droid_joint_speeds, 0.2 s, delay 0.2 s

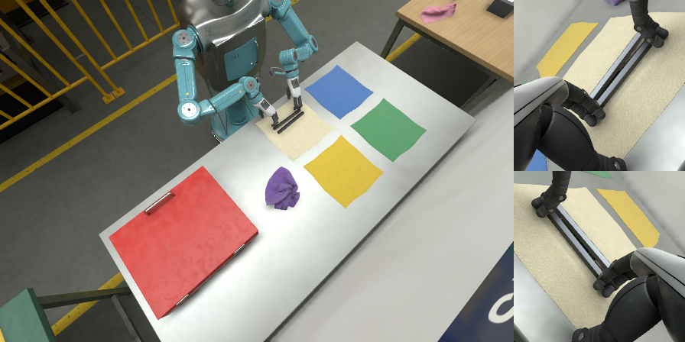R joints 83 37 -89 127 35 -82 78, 465 -78 19, -1 0 -100, 97 25 -1, 56, tips 15 11 124, 22 82 125, 4 82 125. L joints 47 26 -50 128 19 -100 49, 462 85 19, -1 0 -100, -98 21 1, 56, tips 15 -11 124, 21 -82 125, 4 -82 125. Torso joints 210. Base. Camera 1012 -526 1039, -33 21 -92, 61 79 -4

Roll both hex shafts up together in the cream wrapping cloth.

[-0.02, 0.00, -0.01, -0.02, -0.03, 0.02, 0.00, 0.42, 0.000, 0.000, 0.000, 0.000, 0.000, 0.000, 0.000, 0.000, 0.000, -0.01, 0.00, -0.01, -0.02, -0.01, 0.03, 0.00, 0.41, 0.000, 0.000, 0.000, 0.000, 0.000, 0.000, 0.000, 0.000, 0.000, 0.000, 0.000, 0.000, 0.00]
